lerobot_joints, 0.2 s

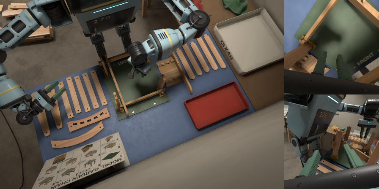R joints 109 72 -117 81 -8 105 -143, 354 -367 211, -45 89 -5, 82 44 38, 60. L joints 111 19 -90 108 -95 94 28, 425 41 177, 8 7 -99, -87 -48 -10, 25. Torso joints 450. Base. Camera 782 -126 1112, -25 13 -96, 38 93 3
{"right_j1.pos": 109.0, "right_j2.pos": 72.0, "right_j3.pos": -116.9, "right_j4.pos": 80.9, "right_j5.pos": -7.8, "right_j6.pos": 105.1, "right_j7.pos": -143.3, "right_grip.pos": 54, "left_j1.pos": 110.6, "left_j2.pos": 19.4, "left_j3.pos": -89.6, "left_j4.pos": 108.4, "left_j5.pos": -95.3, "left_j6.pos": 94.1, "left_j7.pos": 28.0, "left_grip.pos": 23, "t1.pos": 450.0, "forward.pos": 0.0, "left.pos": 0.0, "turn_left.pos": 0.0}

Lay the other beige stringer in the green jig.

{"right_j1.pos": 109.0, "right_j2.pos": 72.0, "right_j3.pos": -116.9, "right_j4.pos": 80.9, "right_j5.pos": -7.8, "right_j6.pos": 105.1, "right_j7.pos": -143.3, "right_grip.pos": 54, "left_j1.pos": 110.6, "left_j2.pos": 24.9, "left_j3.pos": -90.9, "left_j4.pos": 112.6, "left_j5.pos": -97.0, "left_j6.pos": 93.3, "left_j7.pos": 10.8, "left_grip.pos": 23, "t1.pos": 450.0, "forward.pos": 0.1, "left.pos": 0.0, "turn_left.pos": 0.0}
